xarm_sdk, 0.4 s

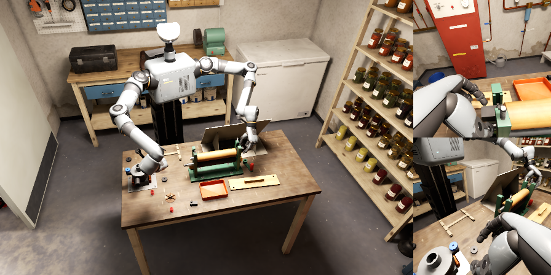R 531 -326 241, -50 -23 -83, -22 97 -14, 19, tips 17 22 123, 26 71 125, 6 44 75, -13 40 66. L 587 203 175, -10 -43 -90, -99 1 11, 19, tips 17 -21 124, 26 -71 125, 6 -43 70, -13 -42 61. Base. Camera 1487 -558 1288, -65 37 -66, 49 87 1
right.set_servo_cartesian([531.0, -325.6, 240.8, -170.4, -32.5, -172.5])
right.set_gripper_position(170)
right.move_thumb(16.9, 21.6, 123.1)
right.move_index(25.7, 71.0, 125.3)
right.move_middle(5.6, 43.6, 74.9)
right.move_ring(-13.1, 40.0, 66.2)
left.set_servo_cartesian([587.2, 203.4, 175.3, 173.2, -25.7, -87.6])
left.set_gripper_position(171)
left.move_thumb(16.7, -21.3, 123.6)
left.move_index(25.7, -71.1, 125.2)
left.move_middle(5.6, -43.0, 70.3)
left.move_ring(-13.3, -41.6, 61.5)
base.move(0.0, 0.0, 0.0)

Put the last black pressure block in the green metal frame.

right.set_servo_cartesian([531.0, -325.5, 240.7, -170.4, -32.6, -172.6])
right.set_gripper_position(171)
right.move_thumb(16.8, 21.6, 123.1)
right.move_index(25.9, 70.9, 125.3)
right.move_middle(5.6, 43.6, 75.0)
right.move_ring(-13.2, 40.0, 66.3)
left.set_servo_cartesian([588.6, 208.3, 188.1, 173.2, -25.7, -87.6])
left.set_gripper_position(172)
left.move_index(26.0, -71.2, 125.2)
left.move_middle(5.6, -43.9, 74.3)
left.move_ring(-13.3, -40.6, 66.4)
